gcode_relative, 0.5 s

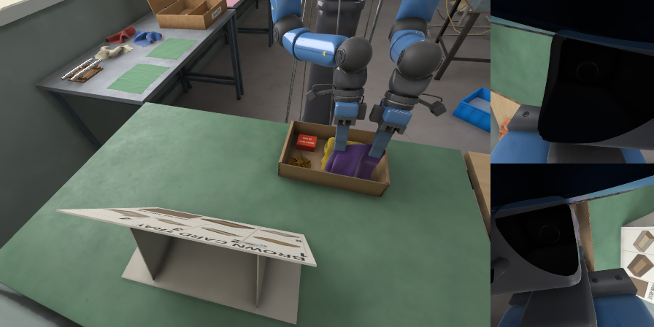R 497 69 110, 36 9 -93, 93 -2 36, 3. L 496 159 107, 35 -9 -93, -94 2 -35, 6. Base. Camera 982 -2 578, -59 -26 -76, -31 95 -9

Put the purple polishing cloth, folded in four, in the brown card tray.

T1 G91 G1 X-26.0 Y-0.4 Z-23.1 A-0.2 B3.1 C-0.3 S0.7
T2 G91 G1 X-26.7 Y0.2 Z-23.5 A-0.3 B2.4 C0.0 S7.6
